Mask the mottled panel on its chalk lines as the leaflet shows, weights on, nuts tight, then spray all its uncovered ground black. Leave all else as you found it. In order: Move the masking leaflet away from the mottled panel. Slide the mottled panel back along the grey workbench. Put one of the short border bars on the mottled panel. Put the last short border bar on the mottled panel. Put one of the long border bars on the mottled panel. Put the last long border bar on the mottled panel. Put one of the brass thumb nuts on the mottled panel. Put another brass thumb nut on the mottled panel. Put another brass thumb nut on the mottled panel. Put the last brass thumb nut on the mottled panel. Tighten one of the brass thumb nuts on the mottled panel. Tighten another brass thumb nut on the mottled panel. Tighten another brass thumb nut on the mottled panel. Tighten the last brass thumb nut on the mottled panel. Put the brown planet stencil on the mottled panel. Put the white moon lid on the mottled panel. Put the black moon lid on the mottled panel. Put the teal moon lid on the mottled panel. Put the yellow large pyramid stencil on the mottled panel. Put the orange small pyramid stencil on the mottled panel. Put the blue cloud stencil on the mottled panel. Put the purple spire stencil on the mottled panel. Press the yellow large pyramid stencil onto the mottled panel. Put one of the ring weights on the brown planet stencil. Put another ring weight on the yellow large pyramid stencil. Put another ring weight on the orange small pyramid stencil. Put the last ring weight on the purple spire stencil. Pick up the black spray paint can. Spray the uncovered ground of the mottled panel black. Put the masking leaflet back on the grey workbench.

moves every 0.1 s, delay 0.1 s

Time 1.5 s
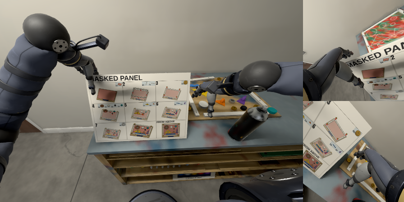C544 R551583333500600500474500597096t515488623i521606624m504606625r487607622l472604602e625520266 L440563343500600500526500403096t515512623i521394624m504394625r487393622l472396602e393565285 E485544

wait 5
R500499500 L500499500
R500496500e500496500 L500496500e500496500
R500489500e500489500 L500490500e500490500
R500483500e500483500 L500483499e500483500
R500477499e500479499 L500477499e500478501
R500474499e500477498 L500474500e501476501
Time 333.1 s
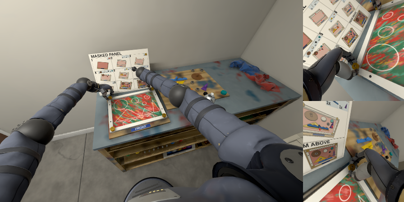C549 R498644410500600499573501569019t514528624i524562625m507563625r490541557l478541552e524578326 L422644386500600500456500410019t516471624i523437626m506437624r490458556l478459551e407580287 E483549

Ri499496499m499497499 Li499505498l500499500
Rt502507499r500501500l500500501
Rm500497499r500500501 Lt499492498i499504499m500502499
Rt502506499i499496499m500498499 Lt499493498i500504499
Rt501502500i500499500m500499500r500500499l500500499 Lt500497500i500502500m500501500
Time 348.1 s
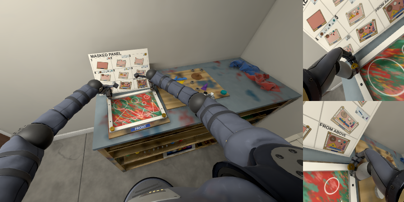C549 R498644410500600500517500599016t511531623i524564625m505561624r490542556l478542551e549589326 L422643386500600500518500402016t520467624i524438625m506436625r490458556l478459551e404584284 E483549

Rr500501500 Lt489486495i499504499
Rt512514496 Lt488484494i499505499m500509496
hold
Rt509510497i498494498 Lt495490497i499504499m500506498
Rt502502500i500498500m500499500 L498499499500500500500t498498500i500501500m500502500
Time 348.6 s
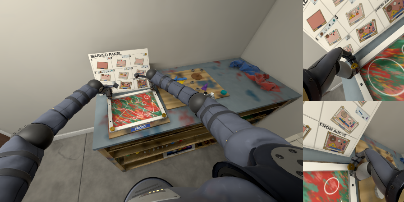C549 R498644410500600499517501599016t511531623i524563625m505561624r490543556l478542551e549589326 L422643386500600500518500402016t520467624i524438625m506435625r490457556l478459551e404584284 E483549

Rt500499500i500501500m500501500 Lt500501500i500499500m501499500
Rt501498500i500502500m500503500 Lt499503500i500497500m501497500
R498499499500495500500t501497500i500504500m500504500 L498500499500495500500t499504500i500496500m500496500
R498500499500477500500t502495500i500506500m500506500r500499501l500500501 L499500500499478500500t498506500i500495500m500495500r500500501l500500501
R500501499500462500500t505500501i499498500m501503501r500497510l501497509 L500500500499462500500t494501500i499499500m500505500r500502510l501502509
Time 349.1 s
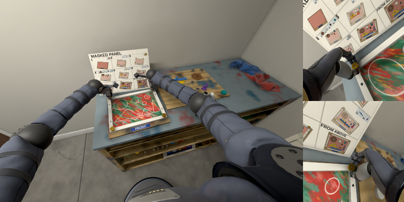C549 R498643410500600500514500599022t510528624i524566625m505565624r490543556l478542551e550589326 L422643386500600501522501402023t521471624i524434625m506432625r490457556l478459551e405584284 E483549

R502500500500457500500t505512498i498492499m501496500r500497509l501498508 L502499501500457500500t494500500i499499500m500505500e532495517
R502500501500458501500t505525493i498486497m500489497r500499504l501499503 L502499501501458501500t496500500i500499500
R501499501501471501500t505532487i498484494m499485494r500500497l500500498e508492503 L501500500500471501500t499496499i500501500m500501499
R500499501501488501500t502529488i498486495r500500497l501500497 L501500499500488500500t501484496i499507499m500507497r500500499l500500498
Rm500487495r500500497l501500498 Lt503473491i498513497m500513495r500500497
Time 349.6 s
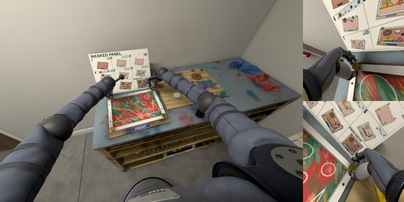C549 R498644409501600500448500586017t517532624i524563625m505565624r490540563l479539557e559588326 L421644386500600500578500437024t515472624i524431625m506435626r490459566l479461560e420582292 E483549

R500499500500502500500t499528489m501489496r500500497l501501498 L499500500500502501500t502477492m500512495l501500497
R500499500500516500500t498526490i498488496l500500498e495510497 L500500500500516501500t502480493r500500497l501500497
R500499501500533500500t498524491i499489496m500490496r500501497l500500498 L500500500500533500500t502479492i499510497r500500497
R500499501500543500500t499522492i499490497l500501498 L500500500500543499500t501477491i499511497m499512495l500500498
R500499501500547500500t502519493i498492497m500490496 L501500501500547499500t498475490i499513496r500500497l500500498
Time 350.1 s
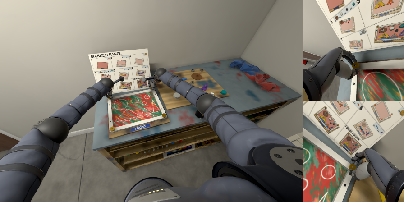C549 R498644409500600500468500595017t514532624i524563625m506565625r490540559l479540553e557590325 L421643385499600500562500422018t519468624i523434625m506437625r490460562l479461556e413584289 E483549

R501499501500536500500t506517494i498494498r499501499l500501499 L501500501500536500500t494475490i498514496l500500498
R502499501501516499500t510516495i498496498l500501499 L502499501501517500500t490477491m501509496r500499497l500499498e491497496
R503499501500504499500t513515496i499496499m499489496r500501499 Lt487478492m501507497l500499498
Rt513516496m499491497r500501499l500501499 Lt485479492i499514496m502506497r500499498
Rt512518495i498493498 Lt484482493i499513496m502506497r500499498l500499499
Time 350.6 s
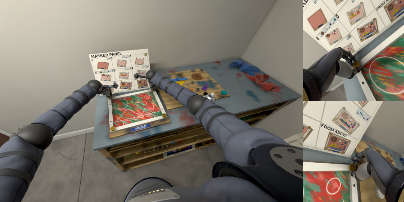C549 R498644410500600500517500599017t508532623i524562624m507565625r490542557l478541551e549591325 L421644386500600501518501402014t526466623i523433625m504441624r490459558l479460553e404584284 E483549

Rr500501499 Lt483484494i500511497m502505498l500499499
L500500500500500500500t484485494m501505498r499499499
Lr499498499
Rt512518494
hold
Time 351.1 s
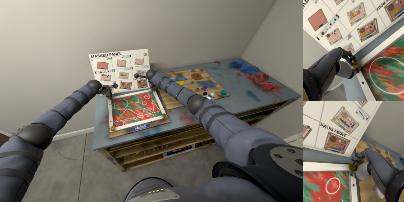C549 R498644410501600500517500599017t509531624i524563625m507565625r490543556l478542551e548591325 L421644386499600501519501402016t524467624i524433625m505440625r490458556l478458551e404584284 E483549

L500500500500500500500
Rt513518494
hold
hold
Rt512517495i499493498m499493497 L501500500t491486495i499509497m501504498
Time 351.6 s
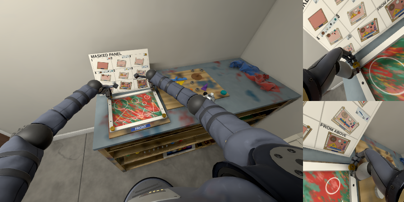C549 R498644410501600500517500599018t510531624i524563625m507565625r490543556l478542551e548591325 L421644386499600501519501402016t524467624i525433625m505440625r490457556l478458551e404584284 E483549

R499499500500500500500t506508498i499497499m500497499 L502500500t494494498i499504499m501502499
Rt500499500i500501500m500501500 L503500500499502499500t500501500i500499500m500499500
R499500500500498501500t500498500i500502500m500502500 L503500500499499499500t500502500i500498500m500498500
R499500500500482501500t501497500i500503500m500503500 L503500500500482500500t499503500i500497500m500497500
R500500499500464500500t506501501i500498501m500501501r500498510l501497509 L502500500500465500500t491499500i499502500m502500500r500503510l501503509
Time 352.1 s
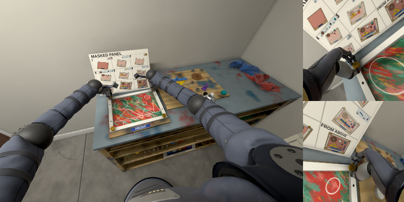C549 R498644410500600500515500599021t509529624i524564625m506566625r490543556l478542551e549591325 L421644386500600500520500402019t525469624i525432625m505438625r490457556l478458551e405584285 E483549

R502500500500458500500t506509498i499497499m500496499l501497508 L502500500500458500500t492487497i498508499m501507498r500503509l501502507
R502500500500458500500t506521495i499491498m499490497r500499505l500499505 L501500500500458500500t496475491i498514496m500513495r500501504l501501503
R500500501500468501500t504530488i498488495m499486494r500501498l500501498 L500500500500468501500t502470488i498516495m499516493r500500497l501500497
R500499501500484501500t502529488m499487494r500500497 L499500499500483501500t505473489i498514496r500500497l501500497
Rt499528488i498489496m500488495r500500497 Lt507474489i498513496r500500497l500499498
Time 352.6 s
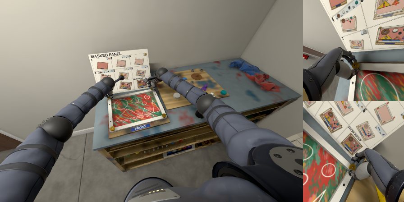C549 R498644409501600500450501586017t517531624i524562624m506565624r490541563l479540557e558590325 L422644386500600500576500435017t514467623i524434625m505438625r490459562l479461556e420583292 E483549

Rt498527490m500489496r500500497l501501498 Lt508476490i498512496m501514494r500499497l500499498
R499499501500511500500t497526490i499490497l500501498 L498500500500510500500t508478492i498511497m501512495l500499498
R500499501500528500500t497524491i499491497m500490496r500501497l500501498e492509496 L499500500500528500500t508481493i498510497m500511495r500499497l500499498e468503487
R500500501500541500500t497521493i499493498m500491497l500500498 L499500500500541500500t506483494i498508498m499509496l500499498
R500500501500547499500t499518494i499495499m500491497r499501498l500501498 L500500500500546500500t503485495m500507497r500499498
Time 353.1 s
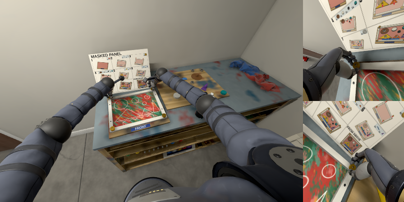C549 R498644409500600499463501593017t514532624i524561624m506566625r490541559l479541553e556592324 L421644386499600500566500425016t519468624i524433625m506439625r490459558l478459553e415584290 E483549

R501499502501541499500t502517495i499497499m500491497r499501498 L501500500500540500500t500487496i498509498m500503499r500499499l500499499
R503499502501523500500t506514496i499499500m500491497l500501499 L503499501500522499500t497489496
R504499501500508500500t509513497i499501500m500492497r500501499l500500499 L504499501501507499500t494488496i499511497
Rt511512497 Lt493487496i499512497
R504500501500501499500t509511497m500491496 L503499500500500500500t492486496i499513497m501502499r500499500
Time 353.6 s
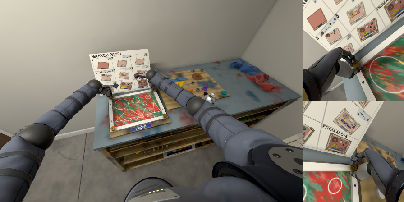C549 R498644409499600500517500599017t508532623i523559624m506568626r490543556l478542551e548593324 L422644386500600500518500402014t527466623i523431626m505443624r490457556l478458551e405585284 E483549

R503500500t503512497m500490497 Li499513496
Rt502514495i500498499m499489496
R501500500t502516495i500497499m499488496 L501499499t491488496
R502500500500500500500t501511497m499492497 Lt495492497i499508498m500501499
Rt500503499i499500500m500498499 Lt498498500i500503500m500501500
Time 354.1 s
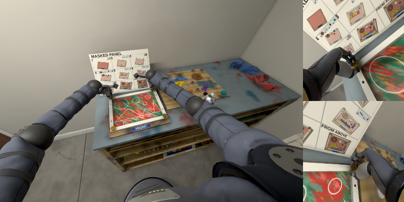C549 R498644409500600500517500599015t513533624i523560624m506567626r490543556l478542551e547593324 L422644386500600501518501402014t526465623i524431625m505442624r490457556l478458551e405585284 E483549

R502500500500499500500t500499500i500502500m501501500 L502499500500499500500t500501500i500499500m500499500
R502500500500500500500t500498500i500504500m501503500 Lt500502500i500498500m500498500
R502500500500497500500t500497500i500504500m500504500 L502499500500496500500t499503500i500497500m500496500
R501500500500479500500t500495500i500505501m500504500 L502500500499480500500t499505500i500496500m500494500
R501500500500462500500t502499501i500500502m499494500r500497510l501497509 L502500500499463500500t488501501i500506500m501497502r500503510l501503509e521498512
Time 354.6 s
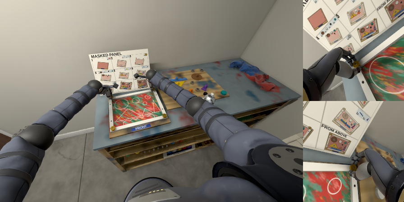C549 R498644410500600500515500599022t513530624i523563624m507570626r490543556l478542551e548593324 L422644386500600501520501402019t527468623i524428626m505441624r490457556l478458551e405585284 E483549

R502500500500457500500t502500500i500499501m499494499 L501499500500456501500i500506500
R501500500500458501500t502500500i500496500m499494499 L500498501500456501500t491498501i500507500m501501501
R499499500500470501500t501503499i500498499m500499499 L499500500500469501500t498494498i499504498m500503498r500500502l500500501
R498498500500486501500t501515496i499493498m500494498r500500499l500500499 L498500499500486501500t501484494i499508497m500507496r500500498l500500498
Rt502527491i498489496m500489496r500500497l501500497 Lt503479492i498510497m500510495r500500497l501500497
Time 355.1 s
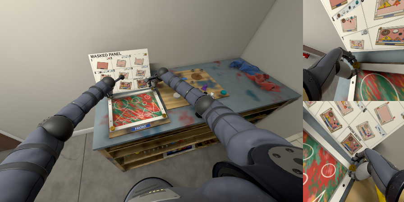C549 R498644409501600500449500586022t515527624i523562625m506565625r490540566l479539560e557591324 L422644386500600500577500436019t515469624i524433626m506437625r490460566l479461560e420583292 E483549

R499499500500501500500t503533487i498487495m499487494 L498499499500500501500t503479492r500500497
R499499500500514500500t503530488m499488495r500500497l501501497 L498499500500513501500t503477491i498512497m500510496r500500497l501499497
R499499501500531500500t502528489i499490496r500500497e490509495 L498499500500531500500r500500497
R499499501501543500500t503526490i499491497m500489496l500500498 L498499500500542499500r500500497l500500498
R499499501501548500500t506524492i499494498r500500497l500500498 L499499500500547499500t499478492m499508497r500500497l500500498e465499484
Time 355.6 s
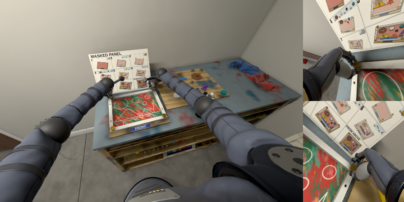C549 R498644409500600499466501594016t512531624i523558624m506565624r490540562l479540556e555593323 L422644386500600500563500423016t518467623i523433625m506440624r490460561l479460555e414584289 E483549

R500499501501538500500t510521493i499497499m500490496l500500498 L500499500501537500500t495480493m499505498l500500498
R502499501500520499500t513518495i499499500r500501497l500501498 L503499501501519500500t492481494i500513497m500501500r500499497l500499498
Rt508512497i500502501m499491497l500501498 Lt497490497i500512498m500500501l500499498
Rt500506498i500499500m499487495r500501498 Lt502490497i500512497
R503499498500500500500t496503499m499493498r500501499l500501499 Lt504497500i500509498m500501500r499499499l500499499
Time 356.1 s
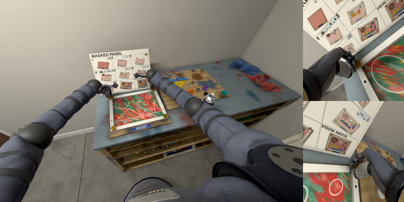C549 R499644410500600500517500598003t521542621i522556623m507565625r490541558l478540553e547594323 L421644386499600500518500402003t512457621i523433626m506446623r490459557l479460552e405584284 E483549

R502499498t495502500i500499500r500501499l500501499 L505499498t504500501i500507499m500498501
Rt496501500m500496499r500501499 Lt503502501i500506499m500497501r499498499
Rt497500500i500501501r499501499 L503500498t503504501i500505498m500497501r500499501l500500501
R500500499t497498501i501501501m500497500 Lt502505501i500505498m500497501r500500502l501500502
Rt497497501i501502501r500501501l501500501 Lt502505501i500504499r500501503l501501503
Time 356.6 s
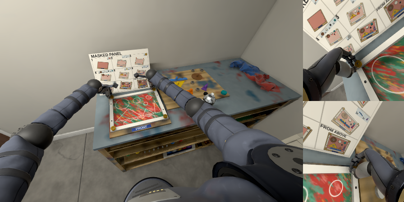C549 R499644410500600500517500598003t519541622i523555624m507562624r490542556l478542551e547594323 L422643386500600500517501402007t513460622i524433626m506444624r490458556l478459551e405584284 E483549

Rt497496501m500498500r500500502l501499502 Lr500501503l501501503
Rt497497501r500499503l501499503 Lr500501503l500501503
Rt497497501m500499500r500499503l500499503
Rr500499503l500499503 Lt501499500i499506499
Rt498498501i500501501r500499503 Lt501498500m500501500
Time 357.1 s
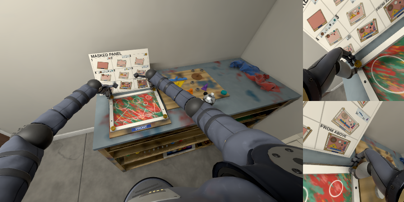C549 R498644410500600500517500598008t517537623i524557625m507562625r490541559l479541554e546594323 L421643386500600500517500402013t515465623i524432626m506442624r490459561l478460556e405584284 E483549

Rr500499503l501499502 Lr500500499l501500499
Rl501500502
Rt499499500r500500502 Lt501500500i500505499m500499500
Rl500500501 Lt500501500
Rr500500501 Li500504499r500500501l500500501
